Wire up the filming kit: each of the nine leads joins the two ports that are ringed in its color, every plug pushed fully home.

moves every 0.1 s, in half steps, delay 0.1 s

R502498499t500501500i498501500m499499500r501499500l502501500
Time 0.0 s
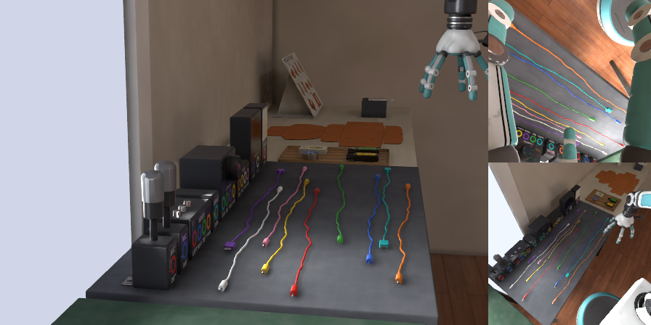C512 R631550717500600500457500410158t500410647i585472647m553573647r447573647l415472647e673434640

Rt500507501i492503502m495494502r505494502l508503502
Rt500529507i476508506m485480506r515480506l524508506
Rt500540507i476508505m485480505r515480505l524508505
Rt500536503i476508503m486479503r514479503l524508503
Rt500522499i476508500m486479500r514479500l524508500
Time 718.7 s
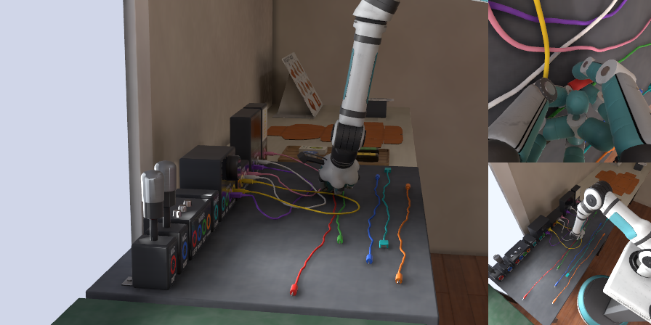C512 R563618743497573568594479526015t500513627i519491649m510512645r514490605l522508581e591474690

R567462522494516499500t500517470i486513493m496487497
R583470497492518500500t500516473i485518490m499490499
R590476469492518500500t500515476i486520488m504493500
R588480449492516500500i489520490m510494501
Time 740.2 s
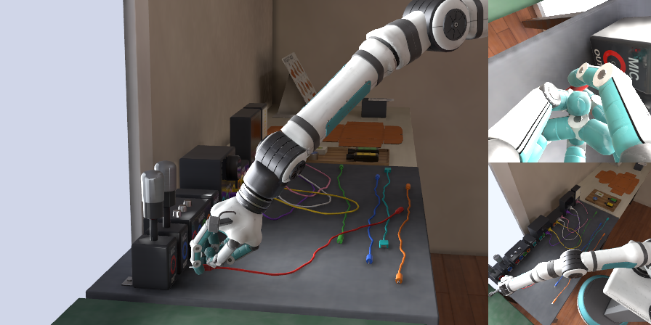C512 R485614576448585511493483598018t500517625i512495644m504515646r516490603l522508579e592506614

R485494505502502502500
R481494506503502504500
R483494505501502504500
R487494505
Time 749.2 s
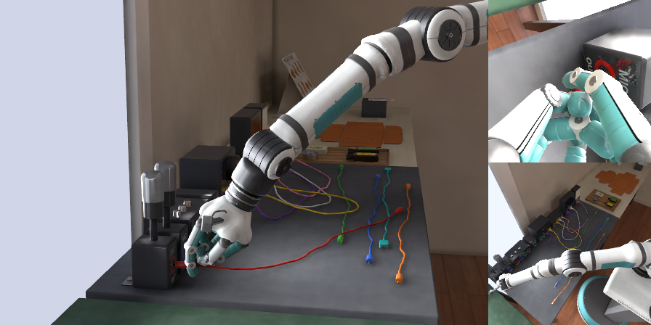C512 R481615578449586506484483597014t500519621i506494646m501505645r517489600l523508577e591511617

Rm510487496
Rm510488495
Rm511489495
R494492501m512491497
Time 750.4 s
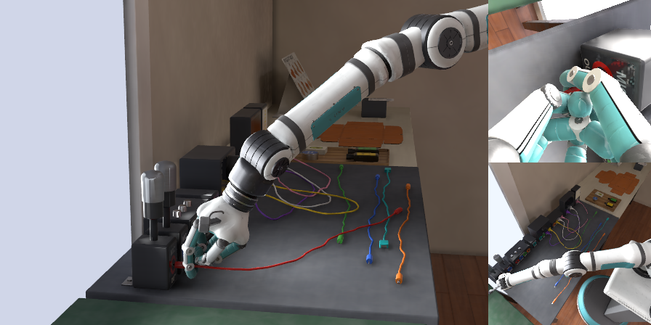C512 R480615578449586506484483597012t500520621i504491645m500501642r518489600l523508577e591514618

Rm523504508
R484492503i500509499m524505507
R485492505i505515500m517498500
R483490505i507514502m510492497
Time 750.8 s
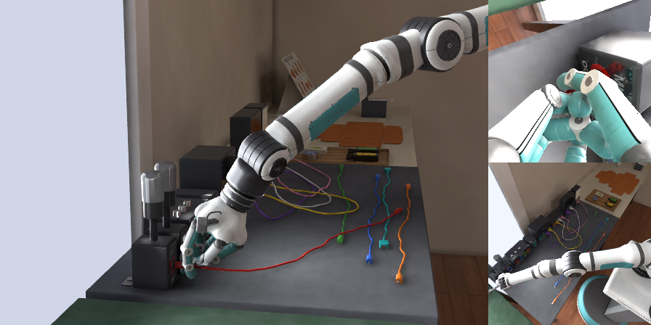C512 R479615578449586506484483597021t500520621i500491643m509510650r517489600l523508577e591516618

Ri510514503
Ri513513505
Ri516512506m511491498
Ri518511507
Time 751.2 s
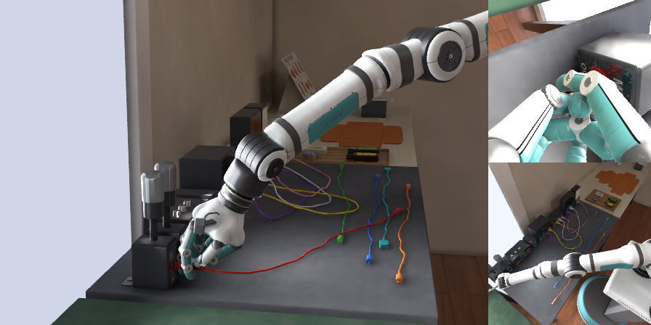C512 R478616578450586506484484597021t500521620i503492644m508511648r518489599l523508576e592521619

R496490503i496508497
R502488502i486510490
R508488500i484511489
R512490500i486511490
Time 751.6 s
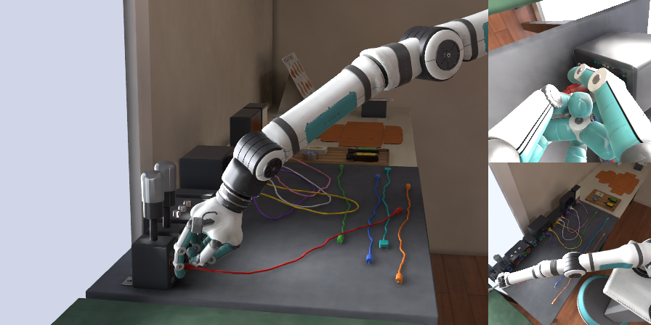C512 R477615579449586506484484597020t500521620i512494649m507509647r518489599l523508576e591519619

R514490497i487511491m511492499
R510490498i488511492m509491498
hold
hold
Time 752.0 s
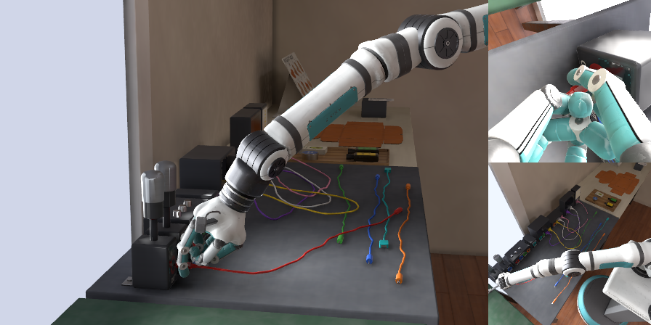C512 R478615578449586506484484597022t500521620i510495648m510512649r518489599l523508576e591514618

hold
Ri510497501m506508501
Rm506508500
Ri510497500m506508500
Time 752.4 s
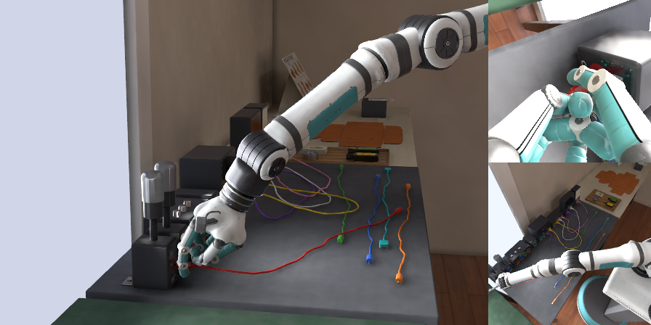C512 R479615578450586506484484597023t500521620i511495648m511513649r518489599l523508576e591514618

Ri510497500m508507500
Ri506498500m507504500
Ri502499501m504499501
Rm500494502
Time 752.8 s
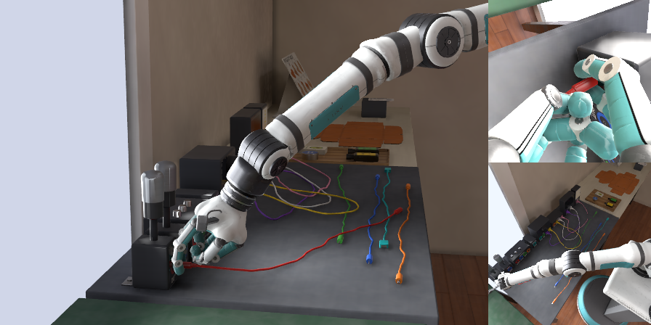C512 R479614578449586506484484597030t500521620i523491648m517521648r518489599l523508576e591514618

Rm497489500
Rm497490500
Ri499500500m495489498
Rm495490497
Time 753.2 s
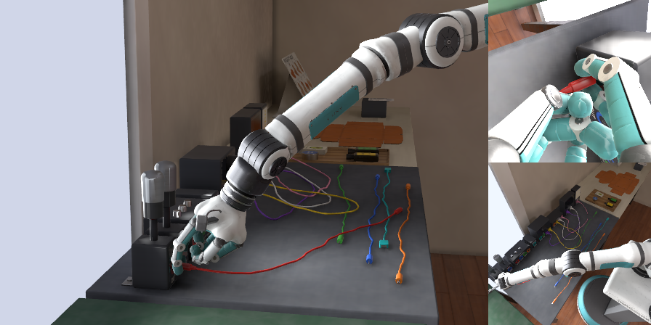C512 R478614578449586506484484597026t500521620i523491649m514516651r518489599l523508576e591514618

Rm496492496
Rm500498497
R506494501m505505499
R514482499m507508500
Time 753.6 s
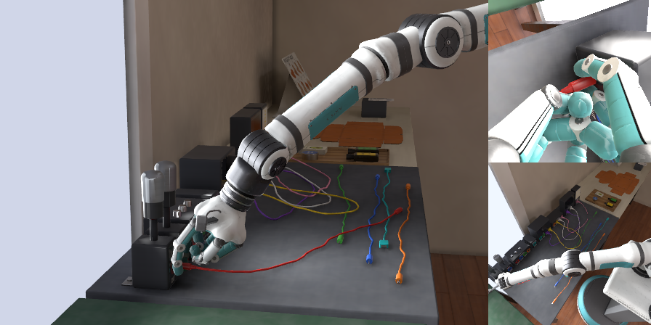C512 R478615578449586506484484597024t500521619i522491649m511514649r518489599l523508576e591513618

R522470500499500504500m508508500
R527468503500504512500m507507500
R532474508503508516500i501501499m501502500
R532480510504508520500i502501499m497499499
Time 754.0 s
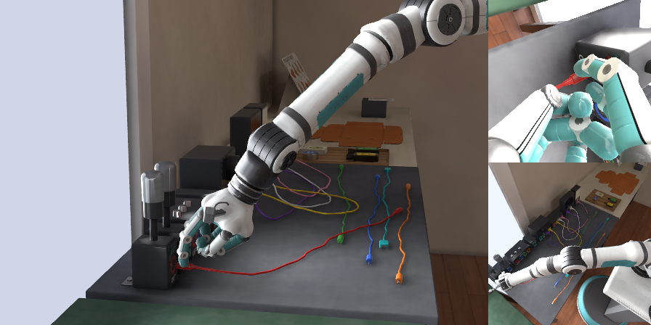C512 R483610578444583507486483598032t500521620i522491649m519523649r518489599l523508576e592498615

R529482513504508520500i502501498
R522488510503508518500i502500499m497499498
R516490507503506514500
R509494504
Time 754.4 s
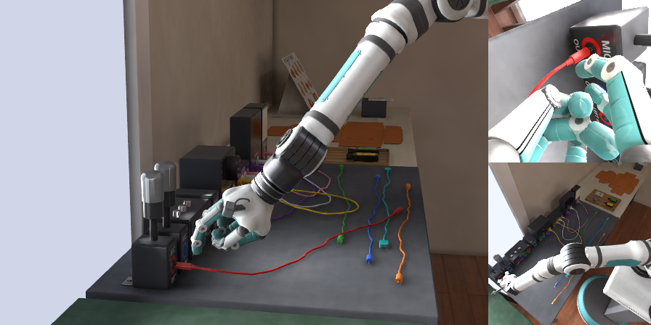C512 R487607580434574512494479598030t500521620i524492647m516521647r518489599l523508576e594491613

hold
hold
R493504493498502498500
R483512485497504494500
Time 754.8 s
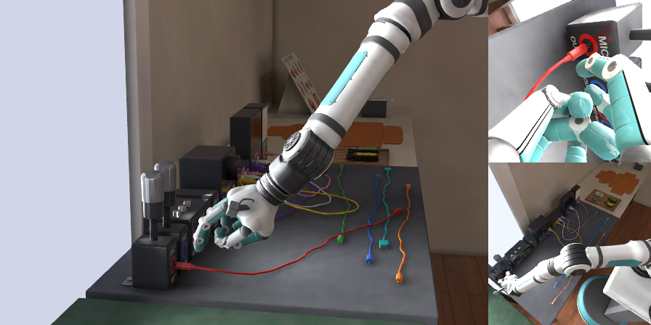C512 R488606580433573513495479598030t500521620i525492647m515521647r518488599l523508576e594493613

R481518483499502492500
R483520487499502494500
R491522494
R498522498
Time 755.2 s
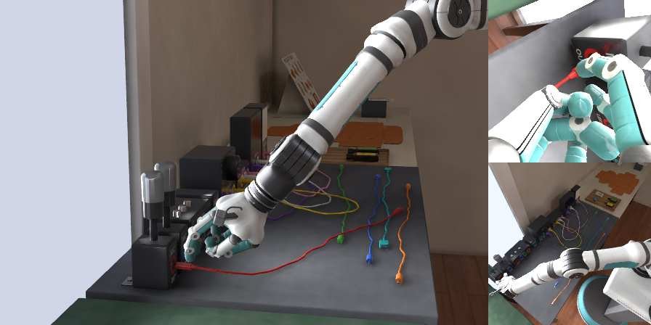C512 R483611577437576514497480598030t500521619i525492647m515521647r518488599l523508576e593504612

R502512500
R502502502
hold
hold
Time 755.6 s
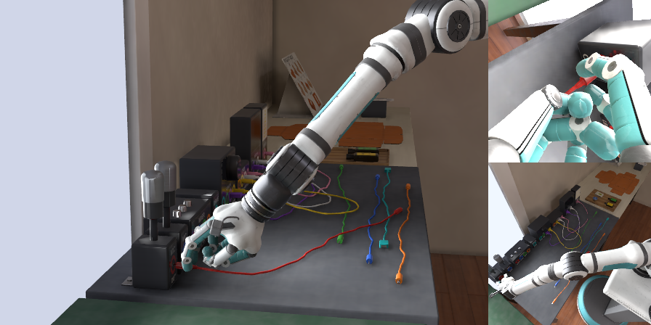C512 R483614576437576513497480598030t500521619i525492647m515521647r518488599l523508576e593506612

hold
Ri491503499m494492500
Ri490503500
Ri490503500m494492500
Ri489504498m494491500
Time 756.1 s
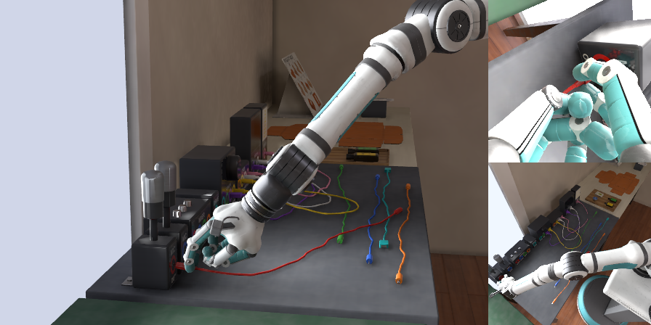C512 R483614577437576513497480598026t500521619i518494647m511516648r518488599l523508576e593506612

Ri488505497m495491499
Ri488506496m496490498
Ri487507494m496486495
Ri487508493
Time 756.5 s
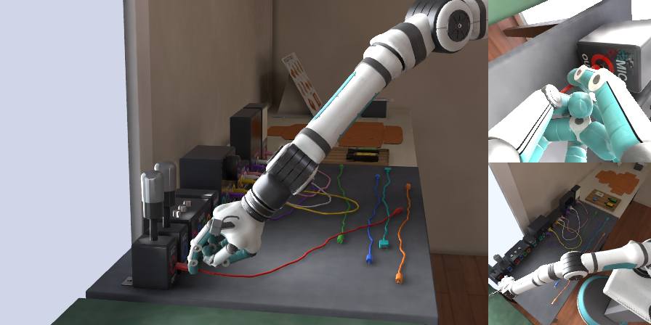C512 R483614576437576513497480598021t500521619i510495648m505512649r518488599l523508576e593506612

Ri489508494
Rm500488496
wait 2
R500500502
R496498503
R493498505
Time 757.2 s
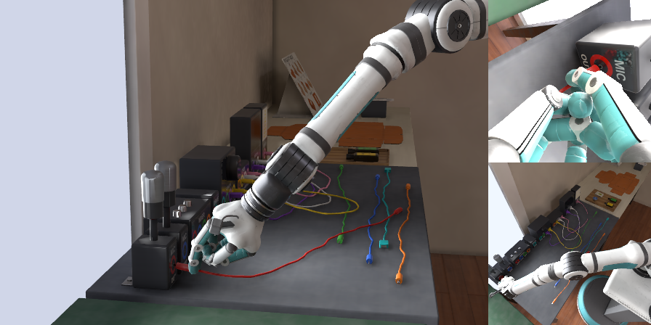C512 R482613576437576513497480598020t500521619i508495648m503511649r518488598l523508576e593506612

R491498506
R489498506i493509495m503489497
R487498505
R487498505i496509496m505491498
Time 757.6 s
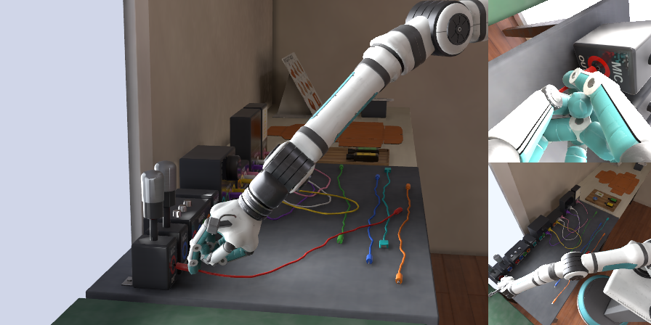C512 R482613577437576514497480598019t500521619i505494647m500510647r518488598l523508576e593508613

Ri494509495m504489497
hold
Rm505490498
hold
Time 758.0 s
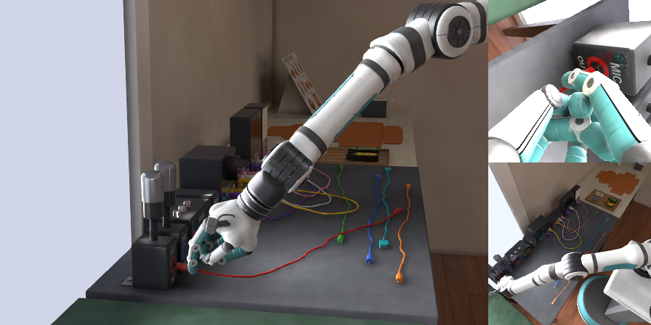C512 R481613577437577514497480598019t500521618i504493646m499509646r518488598l523508576e593509613

R485496507
R481494508
hold
hold
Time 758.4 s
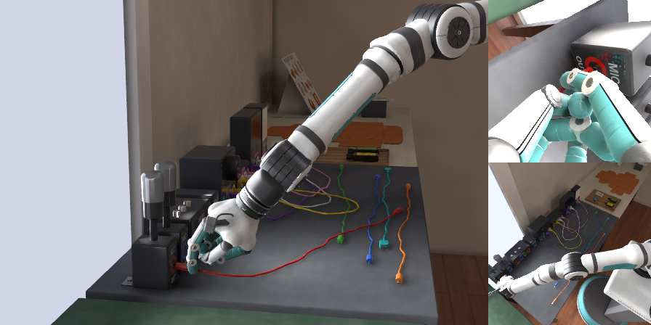C512 R481613577437577514497480598019t500522618i503492645m498509645r518488598l523508575e593510613

hold
hold
hold
hold
